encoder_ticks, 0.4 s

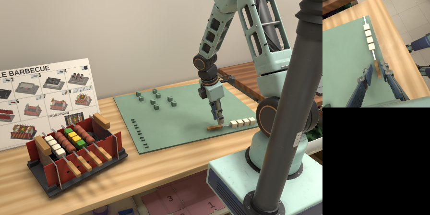R joints 0 33 -5 120 -29 32 -61, 427 -117 914, -5 -30 -95, -99 15 1, 28. Torso joints 420. Base. Camera -366 534 1575, 76 -37 -53, -43 -90 1
2047,2426,1987,3414,1719,2411,1357,28,420,0,0,2048

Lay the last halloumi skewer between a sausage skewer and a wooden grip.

2039,2477,1972,3407,1703,2368,1381,28,420,0,0,2048
